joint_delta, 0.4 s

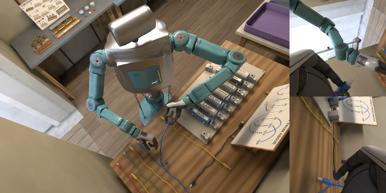R joints 40 28 -56 96 43 -34 -43, 539 -34 84, 64 10 -76, 9 98 20, 18, tips 15 24 124, 15 71 126, 7 44 74. L joints 70 60 -62 121 105 -40 -94, 464 101 309, 72 -45 -53, 53 85 0, 3, tips 16 -34 124, 16 -59 126, 7 -45 62. Torso joints 357. Base. Camera 756 113 1147, -48 -13 -87, 9 98 -20

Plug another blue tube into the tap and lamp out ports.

R546390476360471530475500t500500500i500501500m500500500 L500500500500500500499497t501483494i503517493m500500500 B500500500
